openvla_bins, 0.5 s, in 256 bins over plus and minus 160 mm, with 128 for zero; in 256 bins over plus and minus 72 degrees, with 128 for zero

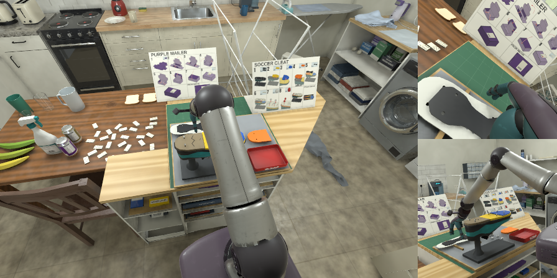R -79 -89 1047, 0 65 76, -18 -74 64, 96, tips 15 -12 123, 24 105 124, 7 106 126, -10 40 66, -22 39 60. Base. Camera 796, 0 -65 -76

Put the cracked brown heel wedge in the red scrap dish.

128 90 68 128 127 127 255 128 128 128 128 128 129 128 125 128 128 128 129 128 128 128 128 128 128
